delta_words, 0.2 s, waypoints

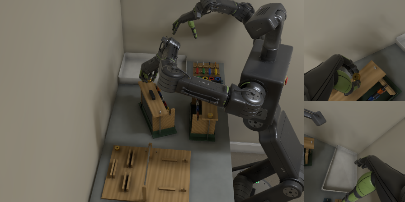R 163 1060 1702, 0 100 0, -92 0 39, 96, tips 15 -12 123, 21 106 124, 4 106 125, -13 107 122, -28 104 102. L -22 1172 1468, 0 100 0, 99 0 13, 17, tips 15 -29 124, 24 -61 125, 6 -61 125, -10 -43 56, -22 -42 51. Base. Camera 1390, -1 67 74, 100 1 0

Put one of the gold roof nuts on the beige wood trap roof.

R right 0 L left 12 down 12 away 38 ccw 13 close 15t500485496i499509497m500508497r500500500l501501501 B500500500
